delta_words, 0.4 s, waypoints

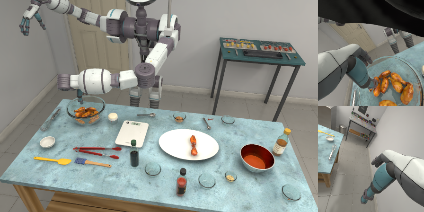R -862 612 1647, 0 100 -1, -54 -1 -84, 119, tips 21 -14 152, 30 130 154, 6 130 155. L -469 899 1252, 1 99 15, -4 15 -99, 66, tips 21 -15 154, 30 -101 155, 6 -101 155. Base. Camera 1060, 2 61 79, 100 -3 0

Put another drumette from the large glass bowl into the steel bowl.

R right 1 away 1t500500500i500500500m500500500 L left 5 down 1 near 3 tipnear 1 ccw 8 close 6t501496500i500505500m500505500 B500500500
